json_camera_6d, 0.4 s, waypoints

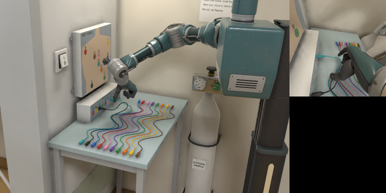R -110 8 1597, -31 79 53, 70 -19 69, 47, tips 15 5 124, 15 90 125, 6 43 74, -10 40 66, -21 39 60. Base. Camera 656, 4 -93 -36
{"arm": {"position": [-0.110, 0.008, 1.597], "rotation": [-0.643, -0.582, 0.498, 0.702, -0.188, 0.687], "gripper": 0.047, "thumb": [0.015, 0.005, 0.124], "index": [0.015, 0.090, 0.125], "middle": [0.006, 0.043, 0.074], "ring": [-0.010, 0.040, 0.066], "little": [-0.021, 0.039, 0.060]}, "base": [0.000, 0.000, 0.000]}

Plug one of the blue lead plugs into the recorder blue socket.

{"arm": {"position": [-0.055, -0.029, 1.711], "rotation": [-0.302, -0.649, 0.698, 0.922, -0.014, 0.386], "gripper": 0.048, "thumb": [0.015, 0.004, 0.124], "index": [0.014, 0.090, 0.124], "middle": [0.006, 0.043, 0.074], "ring": [-0.010, 0.040, 0.066], "little": [-0.021, 0.039, 0.059]}, "base": [0.000, 0.000, 0.000]}
